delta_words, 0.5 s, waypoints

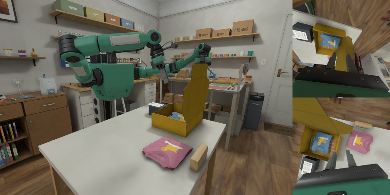R 102 88 700, 34 94 -6, -24 3 -97, 31. L 406 80 1015, -18 87 -45, 85 -9 -52, 31. Base. Camera 401, 0 25 97, 100 0 0

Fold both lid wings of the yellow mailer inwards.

R right 17 up 13 near 34 ccw 24 tipright 7 L right 29 up 5 near 12 tipnear 1 ccw 1 tipleft 5 B500500500
